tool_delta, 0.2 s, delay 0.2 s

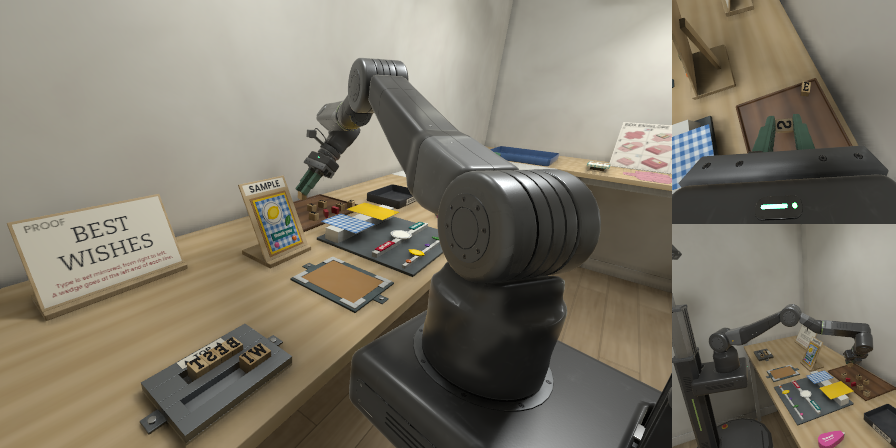R -90 287 1010, -55 75 -36, -57 -3 82, 24. Base. Camera 380, 2 37 93, 100 -4 0

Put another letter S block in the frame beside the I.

R554400470496513511494 B500500500
